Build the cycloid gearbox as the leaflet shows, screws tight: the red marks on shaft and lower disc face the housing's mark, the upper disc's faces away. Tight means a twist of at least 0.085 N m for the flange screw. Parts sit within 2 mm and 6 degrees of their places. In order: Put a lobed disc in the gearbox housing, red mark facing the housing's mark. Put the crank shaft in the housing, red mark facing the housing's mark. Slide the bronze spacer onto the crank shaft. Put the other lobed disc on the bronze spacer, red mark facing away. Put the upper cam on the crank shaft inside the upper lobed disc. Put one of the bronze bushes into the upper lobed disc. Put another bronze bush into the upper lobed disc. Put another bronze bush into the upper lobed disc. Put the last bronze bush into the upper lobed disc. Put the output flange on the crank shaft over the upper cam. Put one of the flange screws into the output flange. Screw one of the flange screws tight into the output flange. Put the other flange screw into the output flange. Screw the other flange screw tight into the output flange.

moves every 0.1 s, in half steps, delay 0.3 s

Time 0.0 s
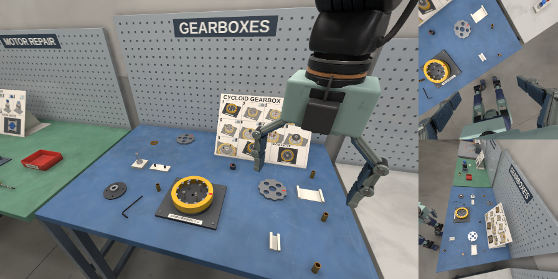C533 R535562312500600500582500443138e467478258

hold
R500502500
Re500490503
Re502480506
Re501472509
Re501468509
Re501466509
Re501468509
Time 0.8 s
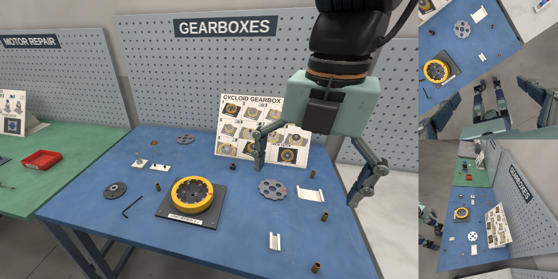C533 R535562312500600500582500443138e467476259

R500498500e501474509
Re501482504
hold
hold
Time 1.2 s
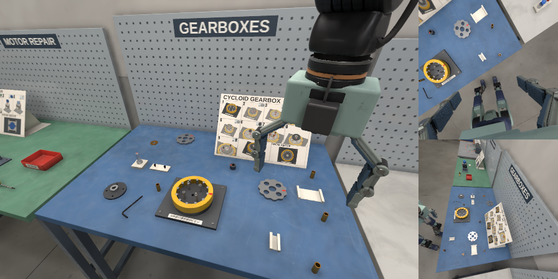C533 R535563312500600500582500443138e468469261

hold
hold
hold
B502503502
